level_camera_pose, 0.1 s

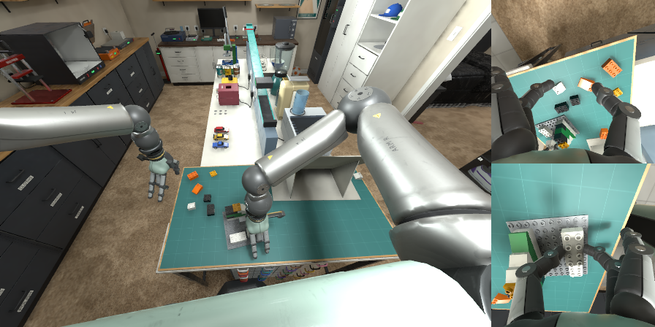R 38 645 215, 1 100 0, 22 0 -98, 24, tips 0 -21 144, 23 78 145, 0 21 146, -23 86 142. L -317 576 405, 0 100 1, 32 -1 95, 60, tips 0 39 145, 23 -101 131, 0 -38 146, -23 -101 130. Base. Camera 718, 0 76 65, 100 0 0
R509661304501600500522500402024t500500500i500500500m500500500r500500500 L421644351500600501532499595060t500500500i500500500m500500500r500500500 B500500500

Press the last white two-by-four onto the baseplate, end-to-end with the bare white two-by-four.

R509662304501600500522500402009t500529485m500456473r500503497 Li500497498m500499500r500499499
